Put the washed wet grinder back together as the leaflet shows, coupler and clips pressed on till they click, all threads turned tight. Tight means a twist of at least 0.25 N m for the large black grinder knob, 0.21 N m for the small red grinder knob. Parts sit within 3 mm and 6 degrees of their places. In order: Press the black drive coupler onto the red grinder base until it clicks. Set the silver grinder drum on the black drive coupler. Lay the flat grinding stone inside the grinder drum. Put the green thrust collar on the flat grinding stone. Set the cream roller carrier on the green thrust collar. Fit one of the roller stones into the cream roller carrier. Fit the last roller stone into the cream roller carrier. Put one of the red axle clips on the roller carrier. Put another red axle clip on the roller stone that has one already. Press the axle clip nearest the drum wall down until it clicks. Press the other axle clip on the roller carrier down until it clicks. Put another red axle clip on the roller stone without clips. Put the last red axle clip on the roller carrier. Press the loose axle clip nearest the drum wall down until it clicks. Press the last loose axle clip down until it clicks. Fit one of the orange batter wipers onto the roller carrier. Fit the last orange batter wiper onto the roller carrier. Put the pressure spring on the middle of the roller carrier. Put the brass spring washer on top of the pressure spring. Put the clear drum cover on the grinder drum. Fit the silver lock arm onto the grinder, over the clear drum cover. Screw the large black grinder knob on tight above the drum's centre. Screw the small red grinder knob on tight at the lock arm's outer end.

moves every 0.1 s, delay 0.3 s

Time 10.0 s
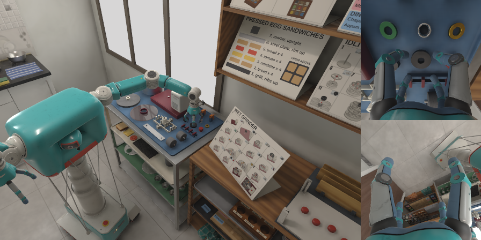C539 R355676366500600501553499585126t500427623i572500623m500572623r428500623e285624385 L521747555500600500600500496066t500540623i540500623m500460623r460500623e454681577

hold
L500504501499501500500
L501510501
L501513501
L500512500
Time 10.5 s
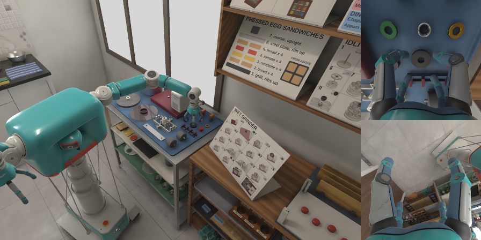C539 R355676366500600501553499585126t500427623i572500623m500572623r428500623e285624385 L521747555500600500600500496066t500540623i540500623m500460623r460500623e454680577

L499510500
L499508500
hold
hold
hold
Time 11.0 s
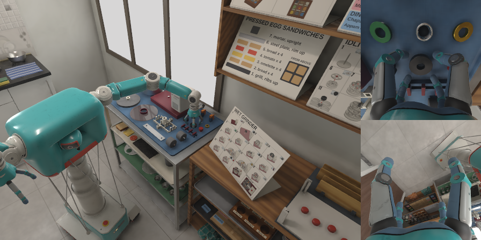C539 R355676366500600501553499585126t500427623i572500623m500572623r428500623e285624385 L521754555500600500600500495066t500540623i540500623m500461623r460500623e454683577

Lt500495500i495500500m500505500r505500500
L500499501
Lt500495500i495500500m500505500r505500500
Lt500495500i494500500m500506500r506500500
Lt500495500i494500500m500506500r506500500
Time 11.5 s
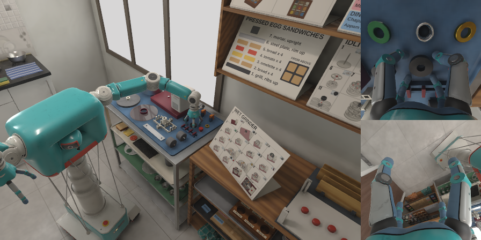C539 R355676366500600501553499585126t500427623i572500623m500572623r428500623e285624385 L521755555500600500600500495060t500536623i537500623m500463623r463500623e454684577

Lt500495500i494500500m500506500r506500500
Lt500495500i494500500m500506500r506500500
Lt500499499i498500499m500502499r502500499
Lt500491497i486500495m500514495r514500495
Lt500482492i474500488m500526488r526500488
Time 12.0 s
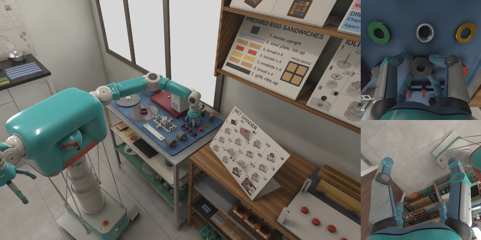C539 R355676366500600501553499585126t500427623i572500623m500572623r428500623e285624385 L522755555500600500600500495048t500531623i530500624m500469624r469500624e454684577

Lt500476489i467500483m500533483r533500483
Lt500477490i469500484
L499491500t500478490m500531484
L499479500
L497463501
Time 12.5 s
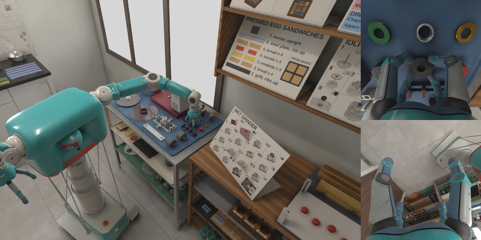C539 R355676366500600501553499585126t500427623i572500623m500572623r428500623e285624385 L521755555500600500600500495043t500528622i528500622m500472623r471500623e454684577

L493449503
L486441506
L480440508e483470517
L474444511e479473520
L469447513
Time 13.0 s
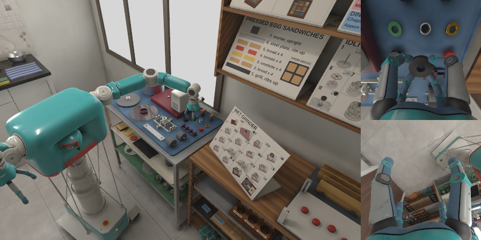C539 R355676366500600501553499585126t500427623i572500623m500572623r428500623e285624385 L519737556500600500600500496043t500528622i528500622m500472623r471500623e452678579

L464451517
L461456521
L459463529
L460471537
L464482545
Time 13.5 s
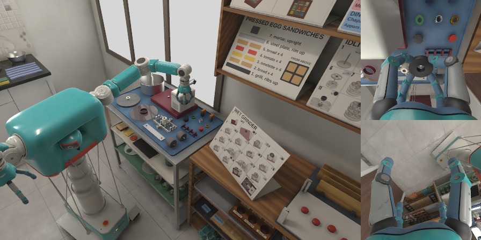C539 R355676366500600501553499585126t500427623i572500623m500572623r428500623e285624385 L504709563501600500600499496043t500528622i528500622m500472623r471500623e440665591

L468492550
L472500554
L475507556e464496513
L478515555e469500511
L481523553e474501508
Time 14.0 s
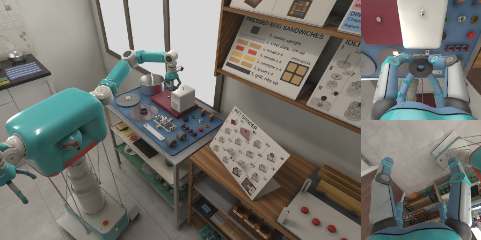C539 R355676366500600501553499585126t500427623i572500623m500572623r428500623e285624385 L483699588500600499600500496043t500528622i528500622m500472623r471500623e413658606

L483532548e479502506
L485540541501500500500
L489548532
L492555523
L495552514
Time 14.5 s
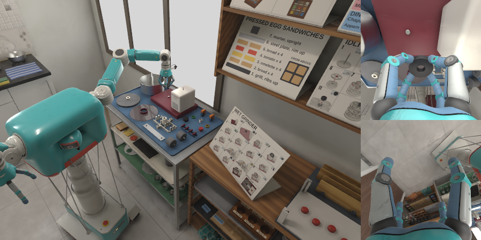C539 R355676366500600501553499585126t500427623i572500623m500572623r428500623e285624385 L472714615500600500600500495043t500528622i528500622m500472623r471500623e400658610

L497543507e507508501
R499499500 L499528502
L500511500
hold
hold
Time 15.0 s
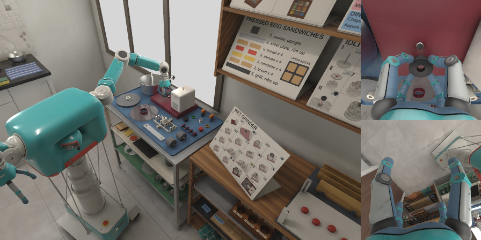C539 R355676366500600501553499585126t500427623i572500623m500572623r428500623e285624385 L469738622499600500600500495043t500528622i528500622m500472623r471500623e402660610

hold
L508500508
L515501516
L516503515
L511505511500500499500
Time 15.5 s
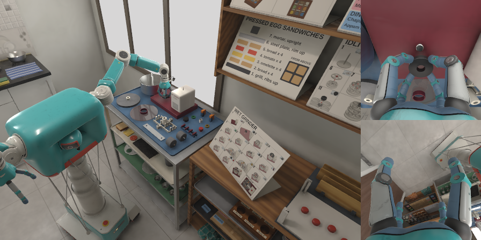C539 R355676366500600501553499585126t500427623i572500623m500572623r428500623e285624385 L471739623500600500600500495043t500528622i528500622m500472623r471500623e404661610

L505506506
L501507502
hold
L500501500
hold
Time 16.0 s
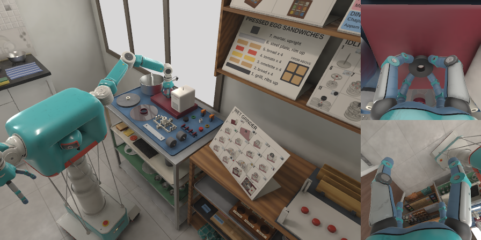C539 R355676366500600501553499585126t500427623i572500623m500572623r428500623e285624385 L476743628501600500600499495043t500528622i528500622m500472623r471500623e411663608

hold
L500503500
L499507500
L500510500
L500511500
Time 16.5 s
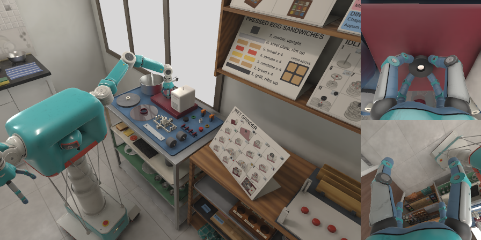C539 R355676366500600501553499585126t500427623i572500623m500572623r428500623e285624385 L476743628501600500600499495043t500528622i528500622m500472623r471500623e411663608

L500512500500500501500
L500510500
L500505500
L500500500
L500496500
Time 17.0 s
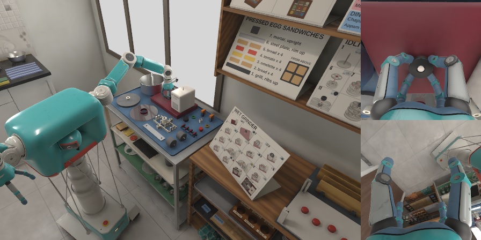C539 R354676365500600501553499585126t500427623i572500623m500572623r428500623e285624385 L476745628501600500600499496043t500528622i528500622m500472622r472500622e413663608

L500494500
L500494500
hold
L500494500
hold
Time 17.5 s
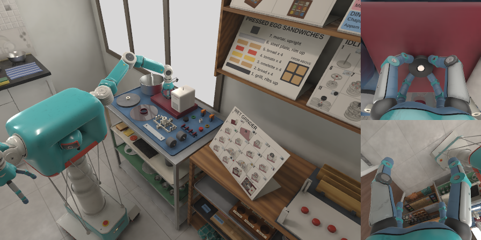C539 R355676366500600501553499585126t500427623i572500623m500572623r428500623e285624385 L476744628500600500600500495043t500528622i528500622m500472622r472500622e412663608

Lt500484493i476500489m500524489r525500489
Lt500494498i491500497m500509497r509500497
Lt500501500i501500500m500499500r499500500
Lt500502500i502500500m500498500r498500500
Lt500503500i503500500m500498500r498500500
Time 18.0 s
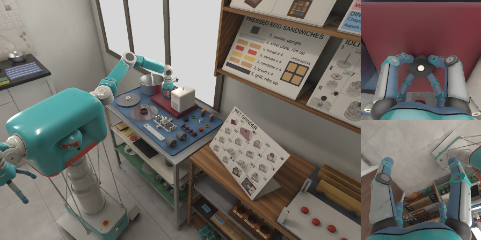C539 R355676366500600501553499585126t500427623i572500623m500572623r428500623e285624385 L476744628500600500600500496043t500528622i528500623m500472623r471500623e412663608

L499498500t500504500i504500500m500497500r497500500
Lt500506500i507500500m500494500r494500500
hold
Lt500503501m500496500r496500500
Lt500502501i502500500
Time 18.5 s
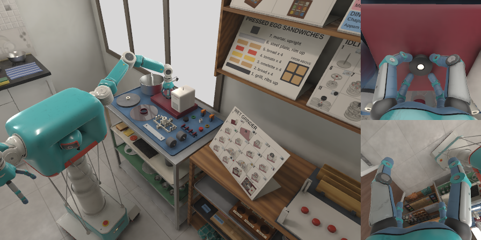C539 R355676366500600501553499585126t500427623i572500623m500572623r428500623e285624385 L476743628500600500600500496054t500534622i533500623m500466623r466500623e412663608

hold
hold
L500497500
L500489500
L499478500
L499465500e488499504
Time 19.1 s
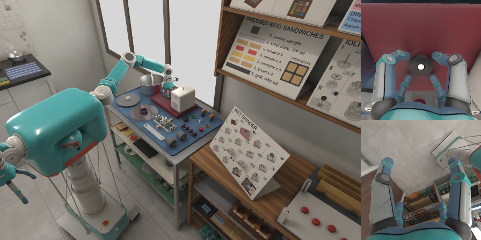C539 R355676366500600501553499585126t500427623i572500623m500572623r428500623e285624385 L476743628500600500600500496061t500538623i537500623m500463623r463500623e412663608

L499455501
L500449501
L499448500
L499458500
L499472500
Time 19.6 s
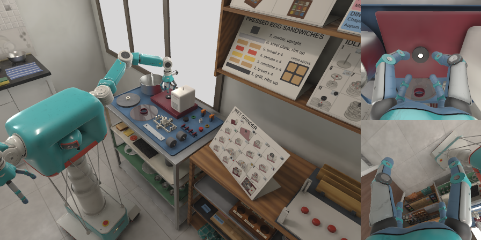C539 R355676366500600501553499585126t500427623i572500623m500572623r428500623e285624385 L476727628501600500600499496062t500538623i537500623m500463623r463500623e407662609

L500487501
L500496500
hold
L500499500
hold
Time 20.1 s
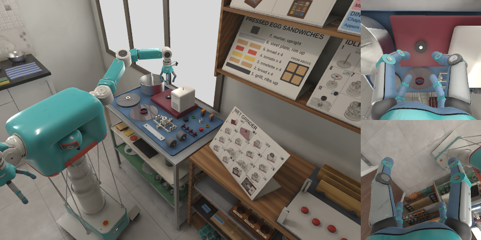C539 R355676366500600501553499585126t500427623i572500623m500572623r428500623e285624385 L476711628500600500600500496062t500538623i537500623m500463623r463500623e406659609

hold
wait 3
L490496513t500491500i492500500m500508500r508500500
L478493526t500488500i488500500m500512500r512500500
L467493538t500488500i488500500m500512500r512500500e480502505
L461495544t500495498i494500498m500507498r507500498e479504506
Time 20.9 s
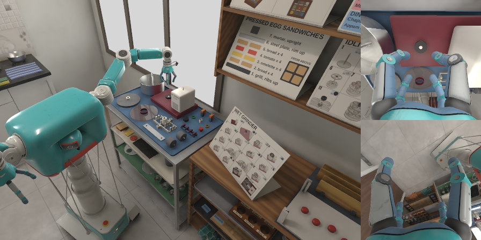C539 R355676366500600501553499585126t500427623i572500623m500572623r428500623e285624385 L474711630500600500600500496058t500536624i536500623m500464623r464500623e405659609

L460496547t500485494i480500492m500520492r521500492e483504505
L459497547t500496499i496500499m500504499r504500499
L459499547t500489496i486500494m500514494r515500494
L461502545t500506503i507500504m500493504r492500504
L469508537
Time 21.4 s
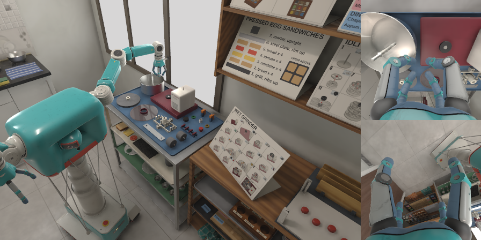C539 R355676366500600501553499585126t500427623i572500623m500572623r428500623e285624385 L456708651500600500600500496023t500519620i518500619m500482620r483500620e397660611

L478512526
L488508513
L496502504
Lm500499500
hold
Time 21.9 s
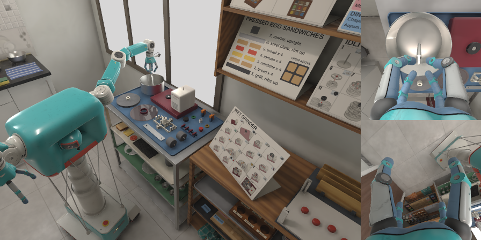C539 R355676366500600501553499585126t500427623i572500623m500572623r428500623e285624385 L439712670500600500600500496032t500523623i523500623m500477623r477500623e396664612

L501500500
L501509501500501500500
L502520502
L502525501
L501524500
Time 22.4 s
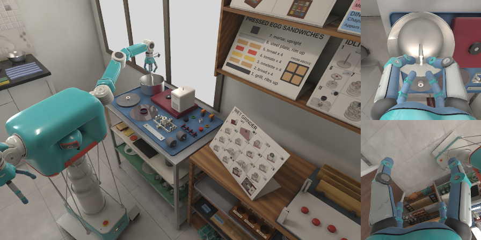C539 R355676366500600501553499585126t500427623i572500623m500572623r428500623e285624385 L439714670500600500600500495033t500523623i523500623m500477623r476500623e396664613

L499519500e495510502
L499512500e496508502
L500505500
L500501500
hold
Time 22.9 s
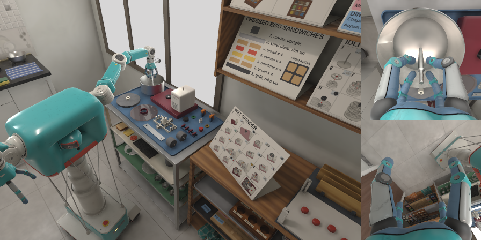C539 R355676366500600501553499585126t500427623i572500623m500572623r428500623e285624385 L440726670500600500600500495033t500523623i523500623m500477623r476500623e395669614

hold
Lt500496500i496500500m500504500r504500500
Lt500495500m500505500r505500500
Lt500495500i495500500r505500500
Lt500495500i495500500m500505500r505500500
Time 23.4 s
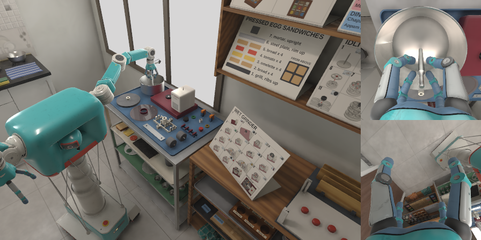C539 R355676366500600501553499585126t500427623i572500623m500572623r428500623e285624385 L440726670500600500600500495032t500523623i523500623m500477623r477500623e395670614

Lt500495500i495500500m500505500r505500500
Lt500495500i495500500m500505500r506500500
Lt500495500i495500500m500505500r506500500
Lt500495500i495500500m500505500r506500500
Lt500498500i495500500m500505500r506500500
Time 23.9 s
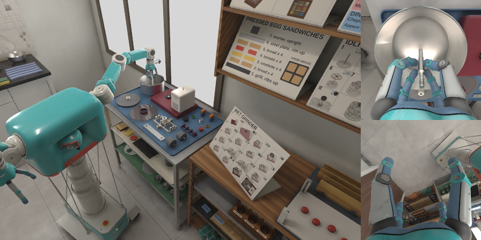C539 R355676366500600501553499585126t500427623i572500623m500572623r428500623e285624385 L440726670500600500600500495017t500514623i516500623m500484623r484500624e395670614

Lt500501500i495500500r501500499
Lt500493497i492500496m500509496r510500495
Lt500481489i476500484m500524484r526500483
Lt500473480i466500470m500534470r537500469
Lt500478485i472500478m500529477r532500476
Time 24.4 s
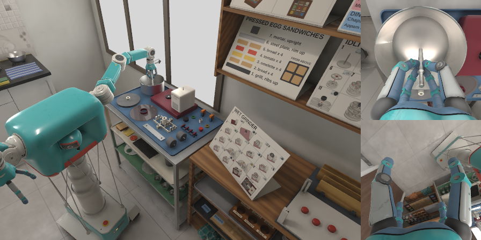C539 R355676366500600501553499585126t500427623i572500623m500572623r428500623e285624385 L440726670500600500600500495011t500512624i511500624m500488624r487500624e395669614

L500496500
L500487500m500528478
L500475499t500478485i471500477m500530476r533500474
L502457496t500476482i468500473m500533472r536500469
L505441492t500473479i466500468m500536467r538500464
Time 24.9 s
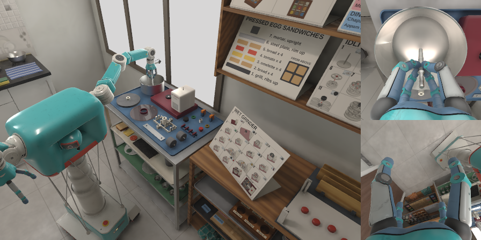C539 R355676366500600501553499585126t500427623i572500623m500572623r428500623e285624385 L440726670500600500600500495007t500510623i509500623m500489623r488500624e395670614

L513440483t500472478i465500466m500537465r540500462
L522450472
L530470463t500473478i465500467e501489495
L536487457
L538502455500499500500
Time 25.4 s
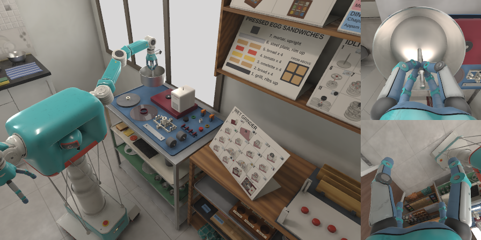C539 R355676366500600501553499585126t500427623i572500623m500572623r428500623e285624385 L444703665500600500600500495007t500510623i509500622m500489623r489500624e397661611

L537511455
L536516455
L535517457
L529514464
L520510474e512505499
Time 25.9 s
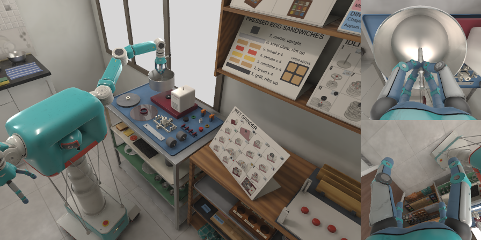C539 R355676366500600501553499585126t500427623i572500623m500572623r428500623e285624385 L466704640499600501600501496007t500509622i509500622m500489623r489500624e401657609

L510504487
hold
Lt499474479m499537464
hold
Li466500468m499537464
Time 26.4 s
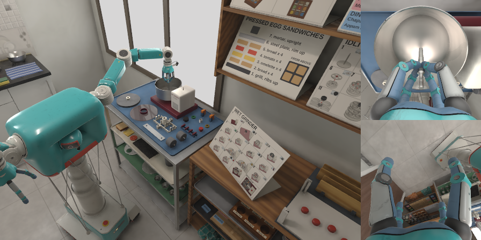C539 R355676366500600501553499585126t500427623i572500623m500572623r428500623e285624385 L476711629500600500600500496007t500509622i509500622m500489623r489500623e407659608

Lm499537464
L498494499t499474479m499537464
Lt499474479m499537464
L498494499t499474479m498537464
Lt499474479m498537464
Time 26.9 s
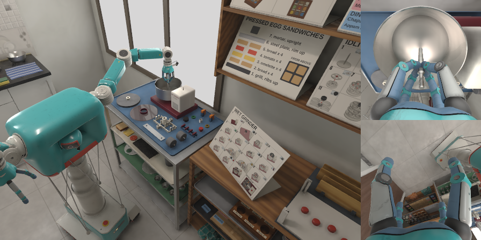C539 R355676366500600501553499585126t500427623i572500623m500572623r428500623e285624385 L476711629500600500600500496007t500509622i509500622m500489623r489500623e406659608

Lt499474479m498537464
Lt499474479m498537464r540500461
L499495499t499474479m498537464
L499497497t499474479m498537464
L499499497500500499500t499474479m498537464
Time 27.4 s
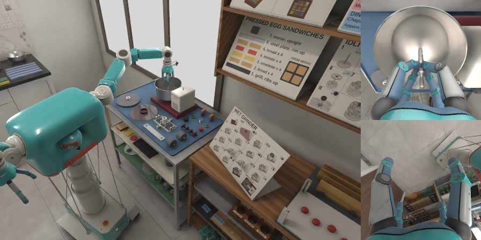C539 R355676366500600501553499585126t500427623i572500623m500572623r428500623e285624385 L476711629500600500600500496007t500509622i509500622m500489623r489500623e406658608

L499501498t499474479m498537464
L499502499t499474479m498537464
L499503499t499474479m498537463
L499501499t499474479m498537463
L499498500t499474479m498537463
